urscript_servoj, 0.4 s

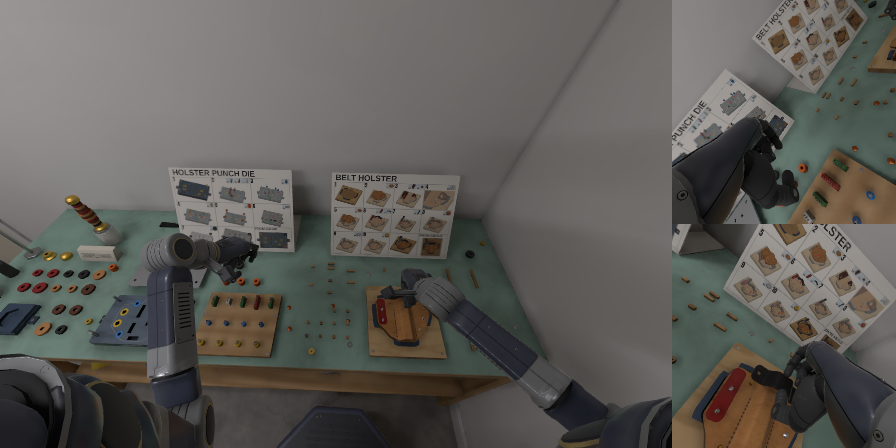R joints 72 39 -111 100 10 -58 50, 457 -179 84, -1 3 -100, 100 -1 -1, 11, tips 17 29 106, 18 64 108, 6 45 65, -10 42 58, -22 41 53. L joints 46 15 -27 103 31 -86 -36, 466 271 174, 0 0 -100, -91 41 0, 21, tips 17 -22 107, 17 -71 108, 7 -44 75, -10 -40 66, -21 -39 59. Torso joints 728. Base. Head 3 48. Camera 112 4 768, 67 3 -74, 5 -100 0
servoj([1.2523, 0.6893, -1.9298, 1.7485, 0.1826, -1.0157, 0.8751]) # right
rq_move(226) # right
set_thumb([0.017, 0.029, 0.106]) # right
set_index([0.018, 0.064, 0.108]) # right
set_middle([0.006, 0.045, 0.065]) # right
set_ring([-0.010, 0.042, 0.058]) # right
set_little([-0.022, 0.041, 0.053]) # right
servoj([0.8025, 0.2554, -0.4701, 1.7917, 0.5332, -1.4995, -0.6336]) # left
rq_move(200) # left
set_thumb([0.017, -0.022, 0.107]) # left
set_index([0.017, -0.071, 0.108]) # left
set_middle([0.007, -0.044, 0.075]) # left
set_ring([-0.010, -0.040, 0.066]) # left
set_little([-0.021, -0.039, 0.059]) # left
set_torso([0.728])
set_base([0.000, 0.000, 0.0000])
set_head([0.0519, 0.8375])

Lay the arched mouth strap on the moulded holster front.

servoj([1.2623, 0.6720, -1.9792, 1.7179, 0.0980, -1.0031, 0.8853]) # right
rq_move(255) # right
set_thumb([0.018, 0.031, 0.105]) # right
set_index([0.019, 0.059, 0.106]) # right
set_ring([-0.010, 0.042, 0.059]) # right
set_little([-0.021, 0.041, 0.053]) # right
servoj([0.8022, 0.2560, -0.4699, 1.7917, 0.5338, -1.4997, -0.6325]) # left
rq_move(201) # left
set_base([0.000, 0.000, -0.0001])
set_head([0.0541, 0.8379])
